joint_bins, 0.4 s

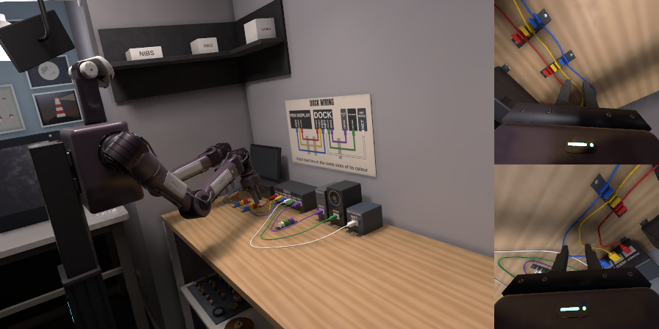R joints 36 -6 -26 71 -3 -99 80, 619 -46 75, 20 -12 -97, 77 63 8, 32. L joints 39 0 -8 67 19 -107 35, 627 198 75, 0 -1 -100, -73 69 -1, 22. Torso joints 787. Base. Camera -169 -1217 554, 53 82 -22, 81 -57 -15

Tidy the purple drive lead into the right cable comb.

121 128 130 136 108 152 100 55 148 103 134 91 121 127 122 50 128 128 128 128
